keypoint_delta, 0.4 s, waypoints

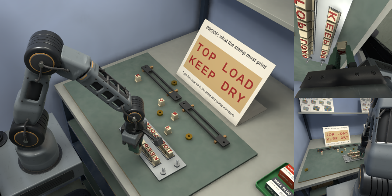R -47 976 779, 0 100 0, -41 0 -91, 19. Base. Camera 1070, 0 69 73, 100 0 0

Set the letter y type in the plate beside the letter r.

R484500605500500478500500526 B500500500
